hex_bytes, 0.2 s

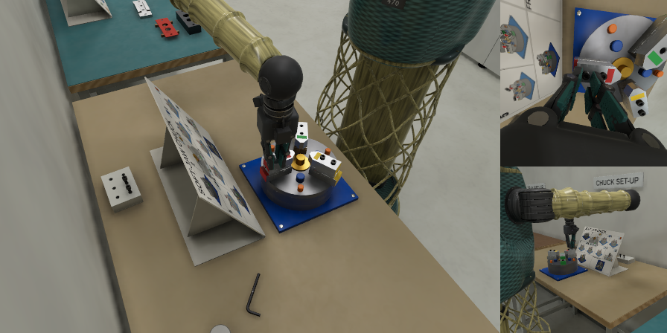R 65 662 595, 1 100 0, 97 -1 26, 17. Base. Camera 832, 1 76 65, 100 -1 0

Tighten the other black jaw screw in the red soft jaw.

7C98167FE81C7F3683DA2800800800
